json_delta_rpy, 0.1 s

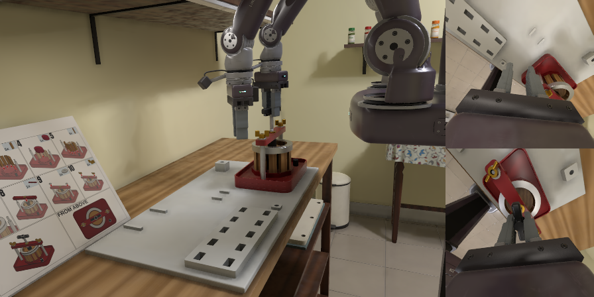R 389 -75 1072, -1 0 -100, 93 -38 0, 21. L 404 144 1051, 1 0 -100, 53 -85 1, 30. Base. Camera 80 936 1222, 42 -88 -24, -91 -42 -5

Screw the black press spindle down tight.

{"right": {"position": {"x": 0.0, "y": 0.1, "z": 0.4}, "rotation": {"roll": 0.1, "pitch": -0.2, "yaw": -0.3}, "grip": 0.65}}
